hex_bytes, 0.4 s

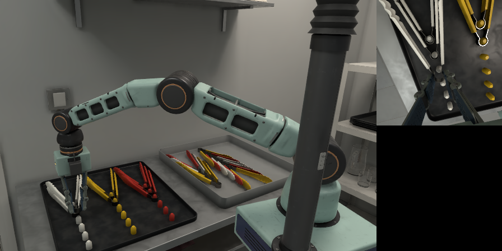R -338 537 811, 0 100 0, 86 0 51, 24. Base. Camera 614, 1 31 95, 100 -3 0

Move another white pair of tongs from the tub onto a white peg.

82380690A8027FC83AFFF800800800
